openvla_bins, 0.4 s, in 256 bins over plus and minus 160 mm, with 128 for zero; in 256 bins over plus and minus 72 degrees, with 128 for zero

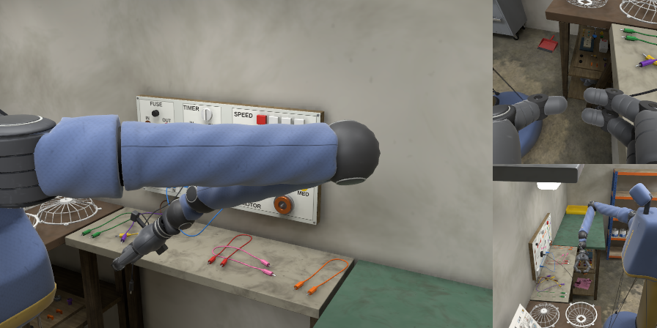R -345 271 1392, -68 54 49, 38 -30 87, 20, tips 0 -22 158, 15 21 160, -15 21 160. Base. Camera 1526, -1 -96 -29

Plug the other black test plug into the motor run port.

127 149 132 138 152 152 33 128 128 128 128 128 128 128 128 128 128 128 128
